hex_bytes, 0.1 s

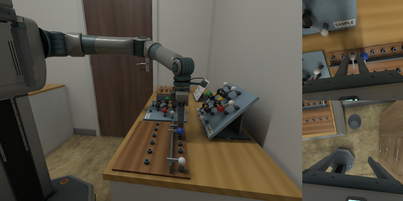R -300 49 260, 0 100 0, -42 0 -91, 128. L 124 301 584, 0 100 0, -17 0 -99, 30. Base. Camera 337, -1 29 96, 100 2 0

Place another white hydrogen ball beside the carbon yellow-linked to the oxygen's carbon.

8008008008008008000008017FA802800800800DD5800800800
